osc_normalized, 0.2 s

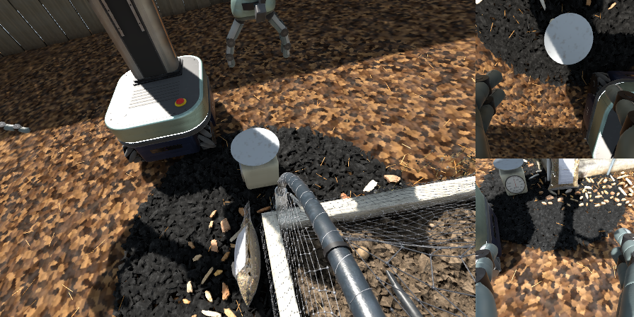R 393 -335 408, 31 76 -58, 94 -32 8, 126, tips 0 -75 146, 12 74 147, -12 74 147. L 352 417 486, 0 0 -100, 0 -100 0, 116, tips 0 67 146, 12 -66 147, -12 -66 147. Camera 870 357 773, -60 -7 -79, 11 98 -17

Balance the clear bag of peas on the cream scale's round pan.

[0.000, 0.000, 0.000, 0.000, 0.000, 0.000, -1.00, 0.000, 0.000, 0.000, 0.000, 0.000, 0.000, 0.000, 0.000, 0.000, 0.090, -0.071, 0.008, 0.008, -0.008, -0.001, -0.59, 0.000, -0.022, 0.003, 0.000, 0.043, 0.003, 0.000, 0.043, 0.003]
